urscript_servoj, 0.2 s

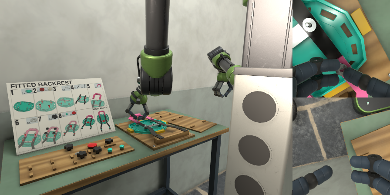R joints 30 -15 128 -37 -95 -120, 307 -426 159, 0 0 -100, 15 99 0, 23, tips 0 -20 129, 12 20 131, -12 20 131. L joints -36 14 78 -43 -89 -94, 512 10 54, 4 5 -100, 63 77 6, 4, tips 0 12 129, 12 -10 130, -12 -9 130. Torso joints 733. Base. Camera -286 511 355, 81 -56 -19, -57 -82 0
servoj([0.5155, -0.2577, 2.2350, -0.6490, -1.6572, -2.1015]) # right
rq_move(208) # right
set_thumb([0.000, -0.020, 0.129]) # right
set_index([0.012, 0.020, 0.131]) # right
set_middle([-0.012, 0.020, 0.131]) # right
servoj([-0.6304, 0.2373, 1.3676, -0.7579, -1.5606, -1.6323]) # left
rq_move(247) # left
set_thumb([0.000, 0.012, 0.129]) # left
set_index([0.012, -0.010, 0.130]) # left
set_middle([-0.012, -0.009, 0.130]) # left
set_torso([0.733])
set_base([0.000, 0.000, 0.0000])

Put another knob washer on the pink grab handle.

set_index([0.012, 0.019, 0.131]) # right
set_middle([-0.012, 0.019, 0.131]) # right
servoj([-0.6299, 0.2393, 1.3509, -0.7581, -1.5499, -1.6228]) # left
rq_move(255) # left
set_thumb([0.000, 0.006, 0.126]) # left
set_index([0.012, -0.006, 0.128]) # left
set_middle([-0.012, -0.006, 0.128]) # left
set_base([0.000, 0.000, -0.0001])
